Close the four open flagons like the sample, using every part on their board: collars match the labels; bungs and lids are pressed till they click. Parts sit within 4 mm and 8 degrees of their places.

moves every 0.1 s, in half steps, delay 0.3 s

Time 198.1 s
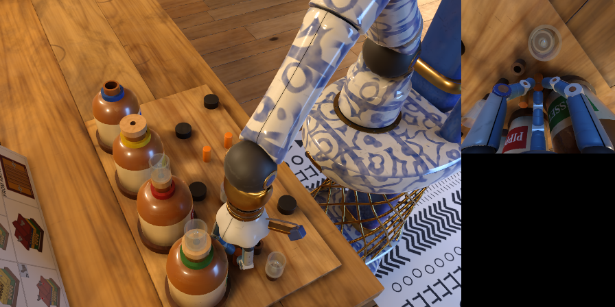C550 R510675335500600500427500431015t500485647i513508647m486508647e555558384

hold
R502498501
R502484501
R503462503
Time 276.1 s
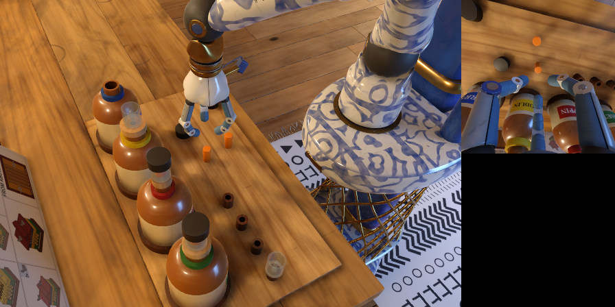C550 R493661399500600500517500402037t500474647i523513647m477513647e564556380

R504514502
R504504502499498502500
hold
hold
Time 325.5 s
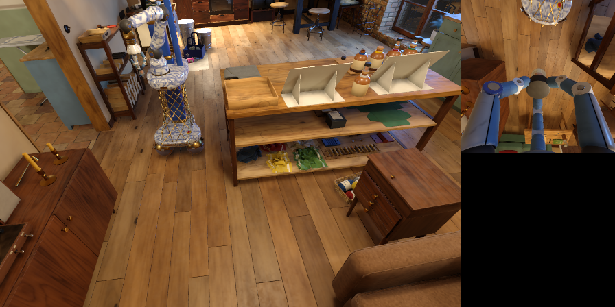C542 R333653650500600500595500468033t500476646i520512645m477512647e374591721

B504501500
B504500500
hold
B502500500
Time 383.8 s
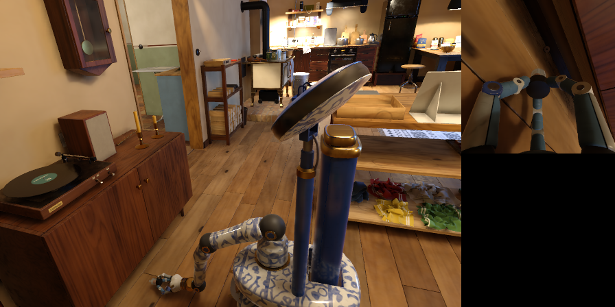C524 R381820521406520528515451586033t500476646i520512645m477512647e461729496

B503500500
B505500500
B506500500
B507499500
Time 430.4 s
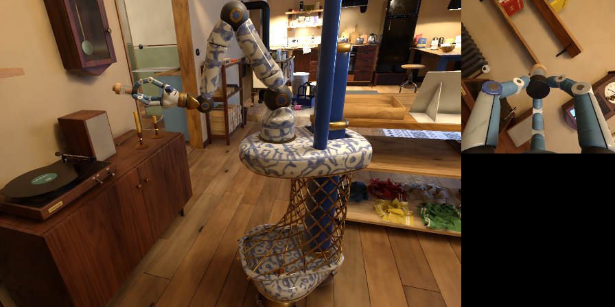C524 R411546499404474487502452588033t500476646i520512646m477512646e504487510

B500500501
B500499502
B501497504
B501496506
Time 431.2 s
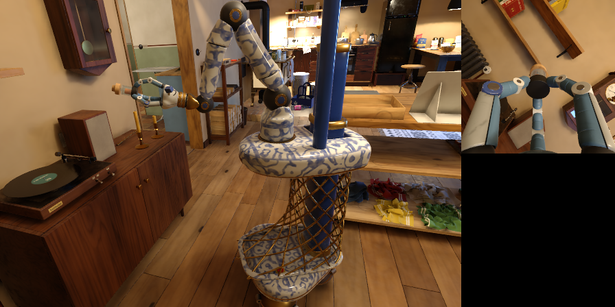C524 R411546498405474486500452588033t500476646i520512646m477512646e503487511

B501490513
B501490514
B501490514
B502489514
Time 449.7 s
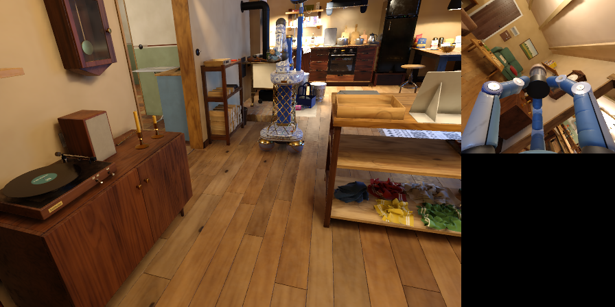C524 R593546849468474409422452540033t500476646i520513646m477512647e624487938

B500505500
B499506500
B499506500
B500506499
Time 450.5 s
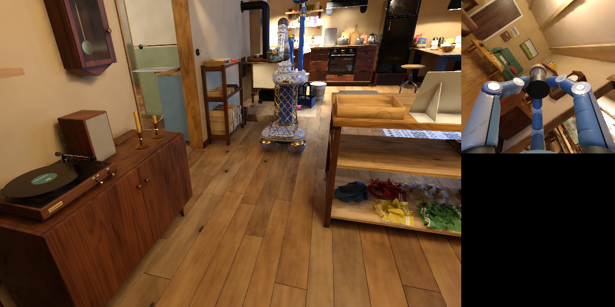C524 R597546848468474409422452541033t500476646i520513646m477512647e629487937

Rt499515493i481488489m521490490 B500505500
B500505500
B500505500
B500504500
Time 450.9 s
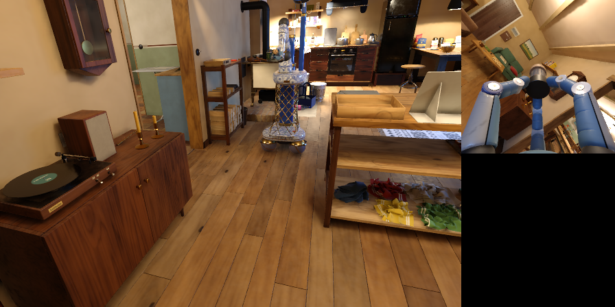C524 R599546848468474409422452541033t500476646i520512646m477512647e631487936

B500504500
B499504500
B499503500
B500502500
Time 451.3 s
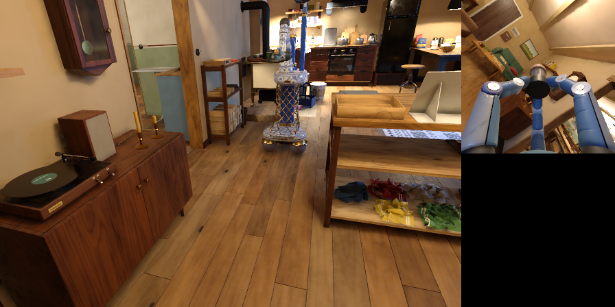C524 R601546847468474409422452541033t500476646i520512646m477512647e632487936

B500502500
B500502500
B500502500
hold
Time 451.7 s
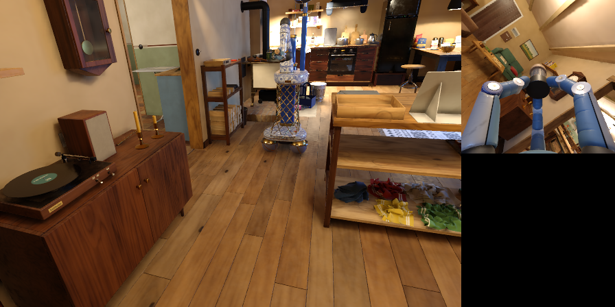C524 R602546847468474409422452541033t500476646i520512646m477512647e634487935

hold
hold
B500501500
B500503500
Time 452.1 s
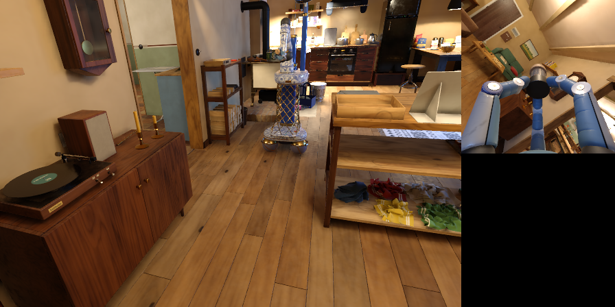C524 R603546847468474409422452541033t500476646i520512646m477512647e634487935

B500505500
B499506500
B499507500
B499508500
B500509500
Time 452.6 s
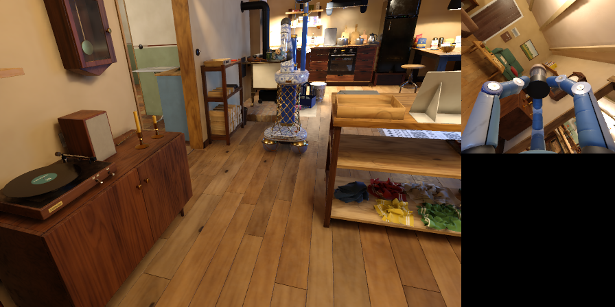C524 R604546847468474409422452541033t500476646i520512646m477512647e636487935

B500510500
B499511500
B499511499
B499510499
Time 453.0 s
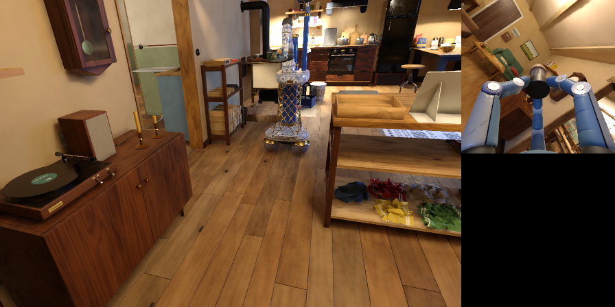C524 R608546846468474409422452541033t500476646i520512646m477512647e639487934

B499510500
B499510500
B500509500
B500508500
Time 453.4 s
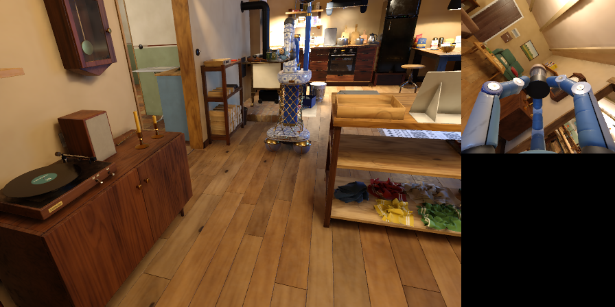C524 R611546845468474409422452541033t500476646i520512646m477512647e644487933

B500506500
B499505500
B499504500
Rt499515494i481489490m520488490
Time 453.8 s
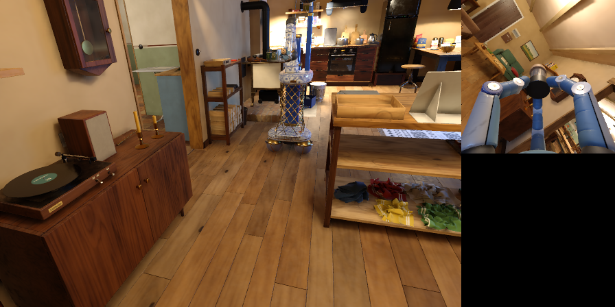C524 R615546844468474409422452541033t500476646i520512646m477512647e647487932

hold
B500501500
B500503500
B500505500
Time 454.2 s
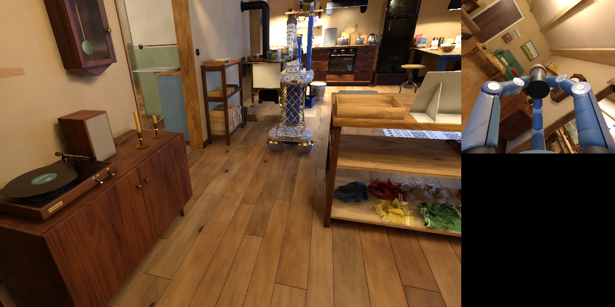C524 R616546844468474409422452541033t500476646i520513646m477512647e648487932

B500506500
B500507500
B499508500
B499509500
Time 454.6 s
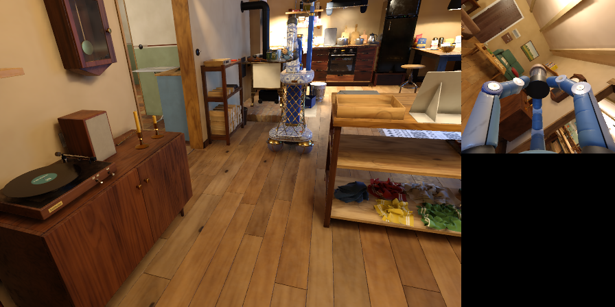C524 R618546843468474409422452541033t500476646i520513646m477512647e650487931

B499510500
B500510500
Rt499515493m521490490 B500511500
B499511500
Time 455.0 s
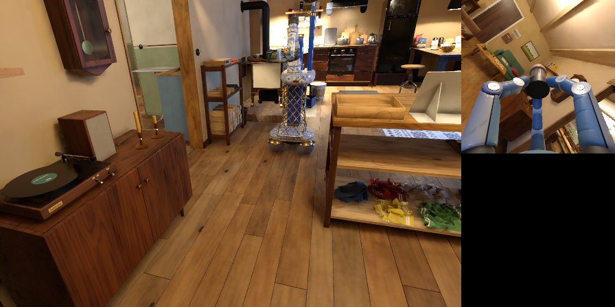C524 R622546842468474409422452541033t500476646i520513646m477512647e653487930

B499510499
B499509499
B499508500
B500508500
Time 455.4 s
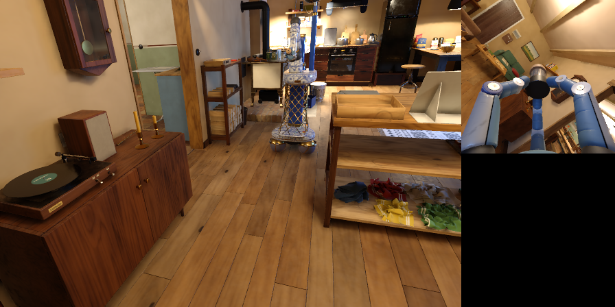C524 R626546841468474409422452541033t500476646i520513646m477512647e658487929

B500506500
B500505500
hold
hold
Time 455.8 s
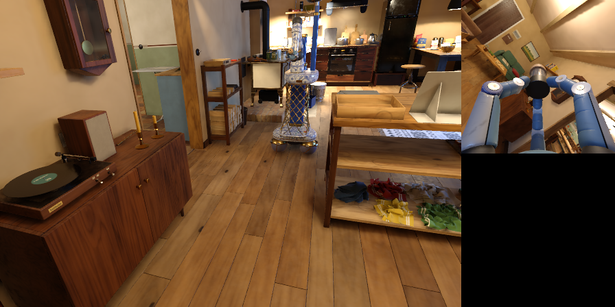C524 R628546840468474409422452541033t500476646i520513646m477512647e661487928

B500501500
B499503500
B499504500
B500505500
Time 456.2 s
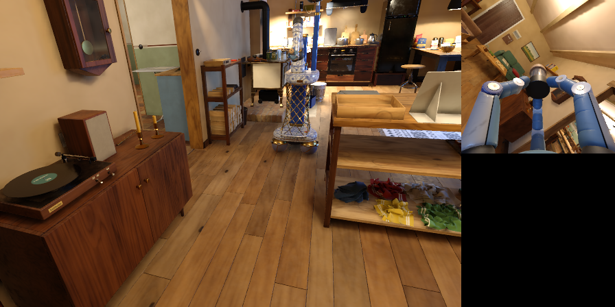C524 R629546840468474409422452541033t500476646i520513646m477512647e661487928

B500506500
B499508500
B499509500
B500509500
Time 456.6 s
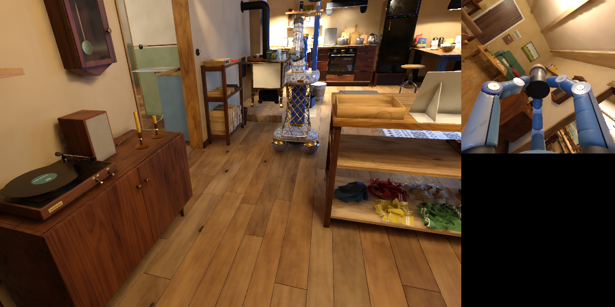C524 R631546840468474409422452541033t500476646i520513646m477512647e663487927

B500510500
B499511500
B499511499
B499510499
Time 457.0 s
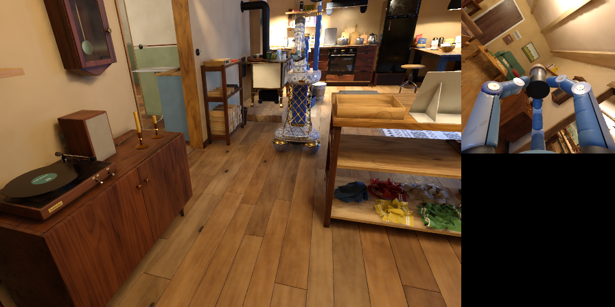C524 R635546838468474409422452541033t500476646i520513646m477512647e667487926

B499509500
B499509500
B500508500
B500507500
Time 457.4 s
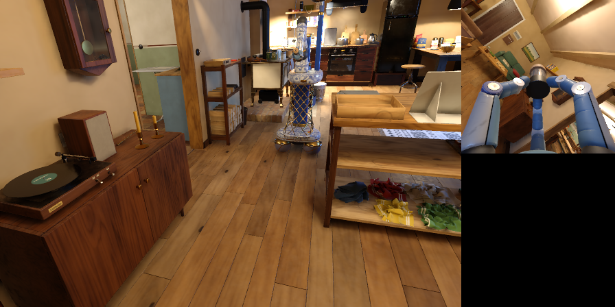C524 R639546837468474409422452541033t500476646i520513646m477512647e671487925

B500505500
B500504500
hold
hold
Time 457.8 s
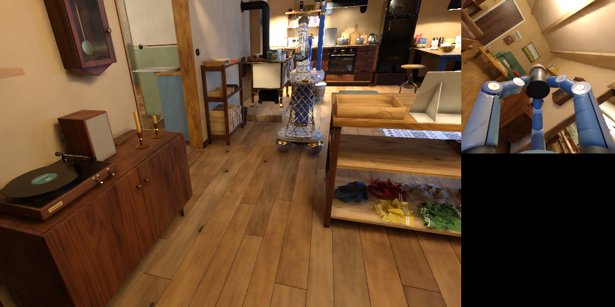C524 R642546837468474409422452541033t500476646i520513646m477512647e674487925

Rt499515494i481488489 B499501500
B499503500
B500505500
B500506500
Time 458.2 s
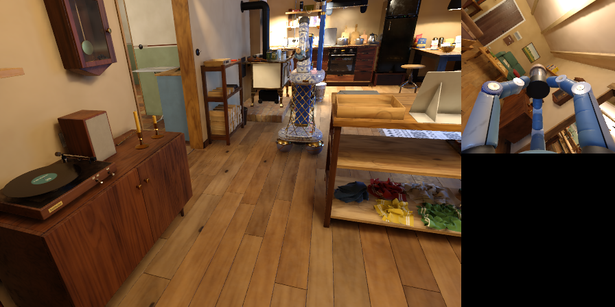C524 R643546836468474409422452541033t500476646i520513646m477512647e675487924

B499507500
B499508500
B500510500
B500510500
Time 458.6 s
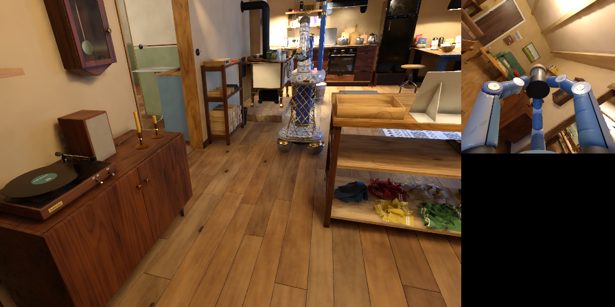C524 R645546836468474409422452541033t500476646i520512646m477512647e677487924

B499510499
B499510499
B499511500
B499510500
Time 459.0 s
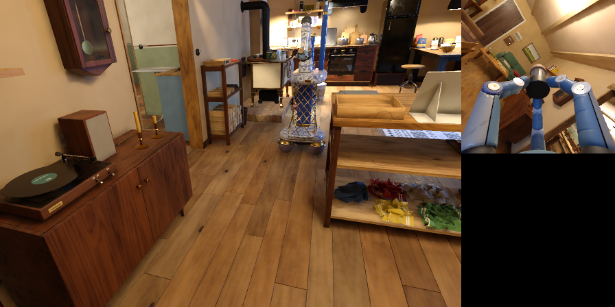C524 R649546835468474409422452541033t500476646i520512646m477512647e681487923

B499509500
B500509500
B500508500
B500506500
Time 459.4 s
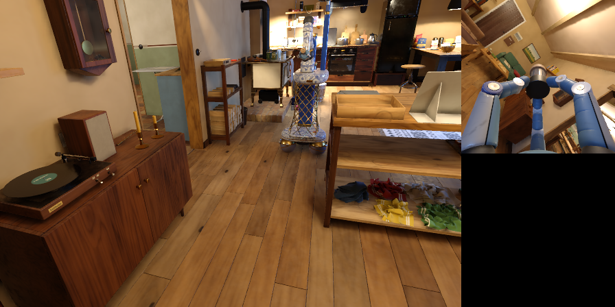C524 R653546834468474409423452541033t500476646i520512646m477512647e685487922

B499504500
B500503500
hold
hold
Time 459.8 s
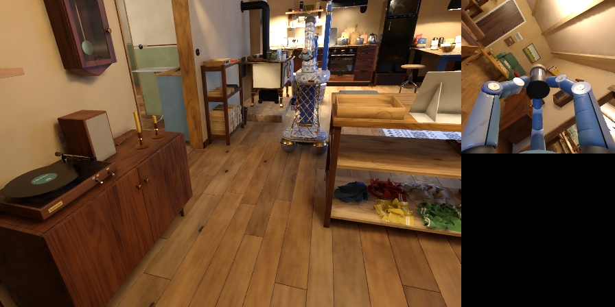C524 R655546833468474409423452541033t500476646i520512646m477512647e688487921

B499502500
B499504500
B500505500
B500506500
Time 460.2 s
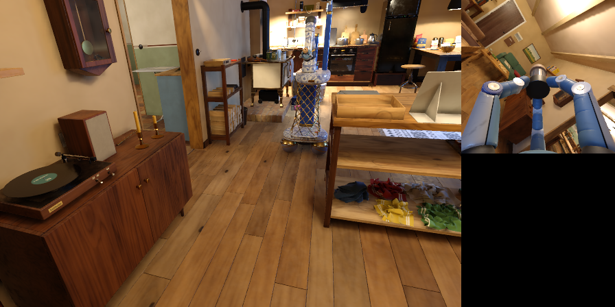C524 R656546833468474409422452541033t500476646i520512646m477512647e688487921

B499508500
B499509500
B499510500
B500510499
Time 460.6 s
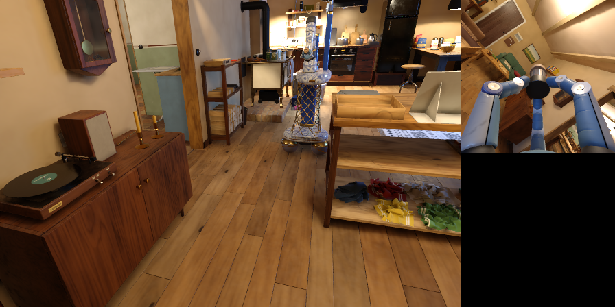C524 R658546832468474409422452541033t500476646i520512646m477512647e691487920

B500511499
B499511500
B499510500
B499509500
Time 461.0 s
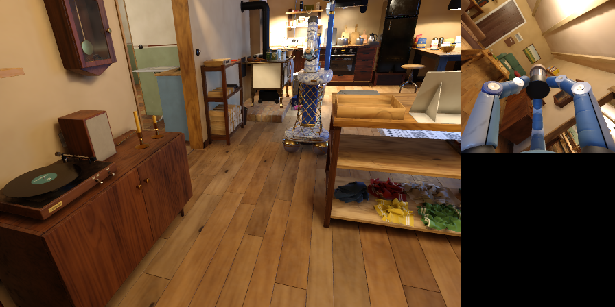C524 R663546831468474409423452541033t500476646i520512646m477512647e695487919

B499509500
B499508500
B500507500
B500505500
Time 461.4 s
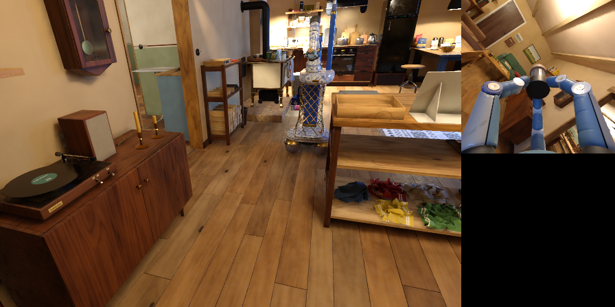C524 R667546830468474409423452541033t500476646i520512646m477512647e699487918

B500504500
hold
hold
B500501500
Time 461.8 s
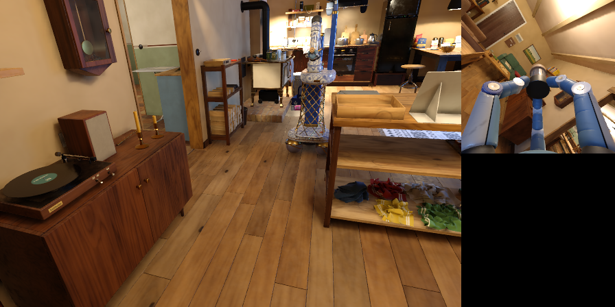C524 R669546829468474409423452541033t500476646i520512646m477512647e701487917

B500503500
B500505500
B499506500
B499507500
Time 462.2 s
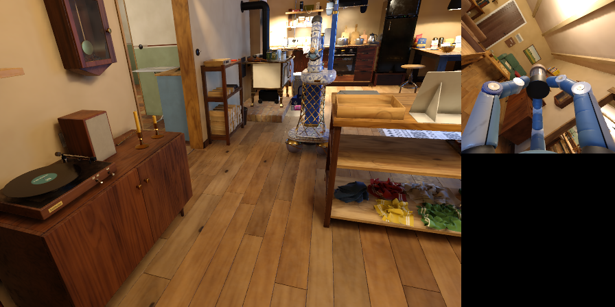C524 R669546829468474409423452541033t500476646i520512646m477512647e702487917

B499508500
B500509500
B500510499
B499511499
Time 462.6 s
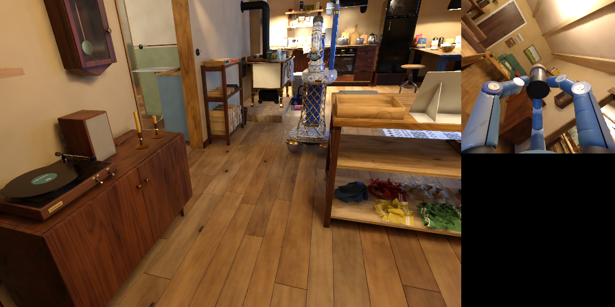C524 R673546829468474409423452541033t500476646i520512646m477512647e705487916

B499511500
B499510500
B499510500
B499509500
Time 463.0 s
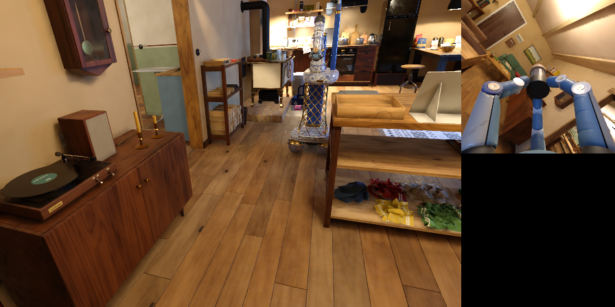C524 R676546828468474409423452541033t500476646i520512646m477512647e709487915

B500508500
B500507500
B500506500
B499505500
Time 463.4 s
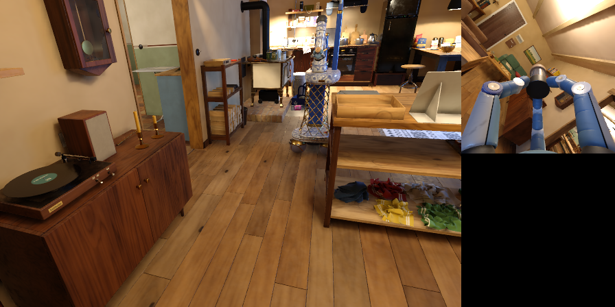C524 R680546827468474409423452541033t500476646i520512646m477512647e713487914

B500503500
hold
B500501500
B499503500
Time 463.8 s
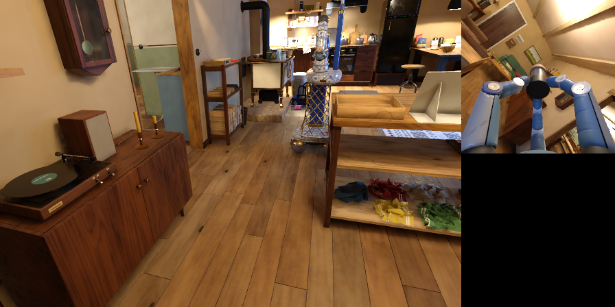C524 R682546826468474409423452541033t500476646i520512646m477512647e715487914

B499504500
B500505500
B500506500
B500508500
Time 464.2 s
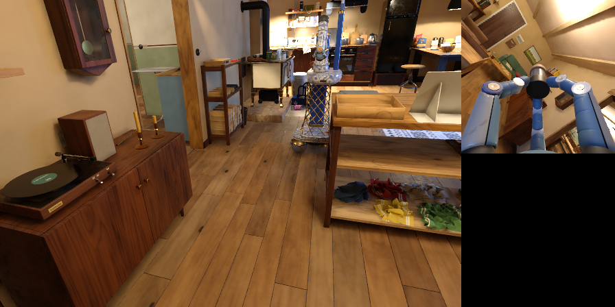C524 R684546826468474409423452541033t500476646i520512646m477512647e716487914

B499509500
B499510499
B499510499
B500510500
